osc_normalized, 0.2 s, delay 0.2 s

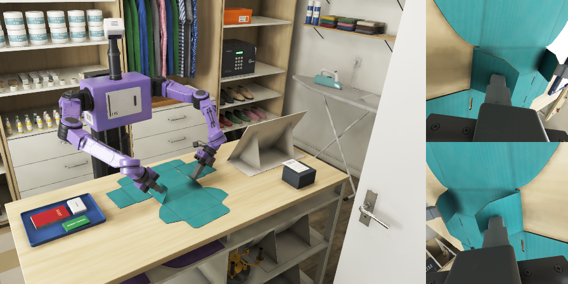R 641 -114 50, 0 63 -78, 0 -78 -63, 0. L 639 82 49, 0 -63 -78, 1 -78 63, 0. Base. Camera 1768 -795 923, -68 59 -44, 64 77 4

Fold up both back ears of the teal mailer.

[0.001, 0.051, -0.087, -0.074, 0.001, 0.001, 0.99, 0.003, -0.044, -0.086, 0.083, -0.003, -0.013, 1.00, 0.000, 0.000, 0.000]
